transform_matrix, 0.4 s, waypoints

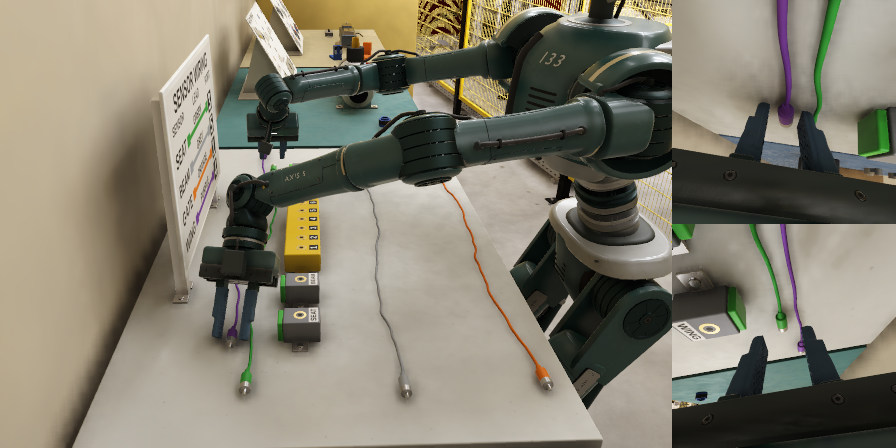R 598 -313 69, 8 -56 -82, 99 11 2, 35. L 627 296 16, 13 66 -74, -98 19 0, 30. Base. Camera 503 1040 568, -4 -89 -45, -100 4 0
right matrix: -0.076 0.994 0.078 0.598 0.821 0.107 -0.561 -0.313 -0.566 0.021 -0.824 0.069; gripper: 0.035
left matrix: -0.143 -0.982 0.127 0.627 -0.730 0.191 0.656 0.296 -0.669 0.001 -0.744 0.016; gripper: 0.030
base: 0.000 0.000 0.000

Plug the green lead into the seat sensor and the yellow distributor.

right matrix: -0.078 0.994 0.076 0.599 0.820 0.107 -0.562 -0.312 -0.566 0.018 -0.824 0.068
left matrix: -0.146 -0.982 0.124 0.626 -0.737 0.191 0.648 0.295 -0.660 0.003 -0.752 0.018; gripper: 0.000
